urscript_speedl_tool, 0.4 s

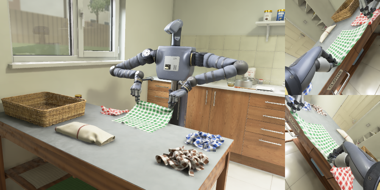R -22 366 1551, -3 98 -21, -15 -21 -97, 0, tips 15 43 124, 25 49 125, 7 49 127, -10 43 56, -22 42 51. L 210 366 1389, -19 98 -10, 87 21 45, 0, tips 14 -45 124, 24 -48 125, 6 -51 125, -10 -43 56, -22 -42 51. Base. Camera 463, 1 21 98, 100 -4 0

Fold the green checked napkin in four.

speedl(in_tool([-0.002, 0.000, 0.000, 0.00, 0.00, 0.00]), a=5) # right
rq_move(255) # right
set_thumb([0.000, 0.000, 0.000]) # right
set_index([0.000, 0.000, 0.000]) # right
set_middle([0.000, 0.000, 0.000]) # right
set_ring([0.000, 0.000, 0.000]) # right
set_little([0.000, 0.000, 0.000]) # right
speedl(in_tool([-0.004, 0.002, 0.000, 0.00, 0.00, 0.00]), a=5) # left
rq_move(255) # left
set_thumb([0.000, 0.000, 0.000]) # left
set_index([0.000, 0.000, 0.000]) # left
set_middle([0.000, 0.000, 0.000]) # left
set_ring([0.000, 0.000, 0.000]) # left
set_little([0.000, 0.000, 0.000]) # left
set_base([0.000, 0.000, 0.000])
